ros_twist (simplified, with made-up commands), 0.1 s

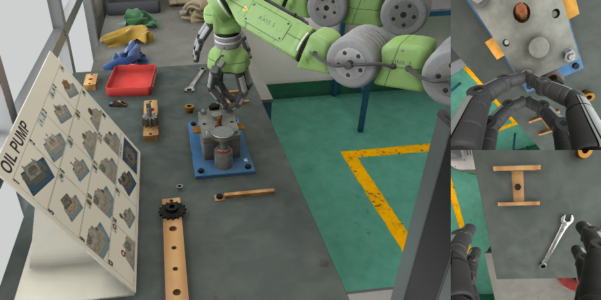R 444 -432 111, 0 0 -100, 100 1 0, 126, tips 18 -74 147, 18 74 146, -18 74 147, -18 -75 147. L 452 -178 88, -5 -8 -100, 87 -49 0, 0, tips 18 6 144, 18 -8 145, -18 -4 145, -18 5 145. Base. Camera 584 834 606, -10 -84 -54, -99 12 -2

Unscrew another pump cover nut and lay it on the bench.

right_twist: {linear: {x: 0.000, y: 0.000, z: 0.000}, angular: {x: 0.00, y: 0.00, z: 0.00}}
right_gripper: {position: 0.126}
right_thumb: {thumb_x: 0.000, thumb_y: 0.000, thumb_z: 0.000}
right_index: {index_x: 0.000, index_y: 0.000, index_z: 0.000}
right_middle: {middle_x: 0.000, middle_y: 0.000, middle_z: 0.000}
right_ring: {ring_x: 0.000, ring_y: 0.000, ring_z: 0.000}
left_twist: {linear: {x: 0.015, y: -0.006, z: 0.000}, angular: {x: -0.03, y: -0.02, z: 1.06}}
left_gripper: {position: 0.000}
left_thumb: {thumb_x: 0.000, thumb_y: 0.000, thumb_z: 0.000}
left_index: {index_x: 0.000, index_y: 0.000, index_z: 0.000}
left_middle: {middle_x: 0.000, middle_y: 0.000, middle_z: 0.000}
left_ring: {ring_x: 0.000, ring_y: 0.000, ring_z: 0.000}
cmd_vel: {linear: {x: 0.000, y: 0.000}, angular: {z: 0.00}}
